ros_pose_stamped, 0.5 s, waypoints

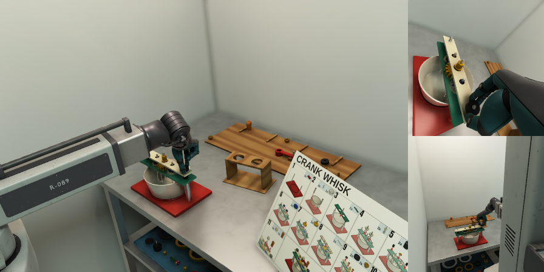R 639 107 1009, -1 0 -100, 59 81 0, 23, tips 13 27 122, 24 64 123, 6 65 123, -8 31 78, -18 32 70. Base. Camera 176 -913 1701, 42 78 -47, 84 -52 -11
pose: {position: {x: 0.6389, y: 0.1075, z: 1.0089}, orientation: {x: -0.309, y: -0.951, z: 0.000, w: 0.003}}
gripper: {position: 0.0225}
thumb: {thumb_x: 0.0132, thumb_y: 0.0266, thumb_z: 0.1219}
index: {index_x: 0.0236, index_y: 0.0637, index_z: 0.1230}
middle: {middle_x: 0.0062, middle_y: 0.0646, middle_z: 0.1227}
ring: {ring_x: -0.0085, ring_y: 0.0314, ring_z: 0.0776}
little: {little_x: -0.0182, little_y: 0.0321, little_z: 0.0698}
base: {forward: 0.0000, left: 0.0000, turn_left: 0.000}

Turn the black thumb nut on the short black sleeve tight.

pose: {position: {x: 0.6404, y: 0.1073, z: 1.0094}, orientation: {x: -0.643, y: -0.766, z: 0.000, w: -0.001}}
gripper: {position: 0.0054}
thumb: {thumb_x: 0.0202, thumb_y: 0.0626, thumb_z: 0.1049}
index: {index_x: 0.0214, index_y: 0.0462, index_z: 0.1169}
middle: {middle_x: 0.0052, middle_y: 0.0476, middle_z: 0.1147}
ring: {ring_x: -0.0083, ring_y: 0.0294, ring_z: 0.0703}
little: {little_x: -0.0162, little_y: 0.0302, little_z: 0.0626}
base: {forward: -0.0001, left: -0.0001, turn_left: 0.000}
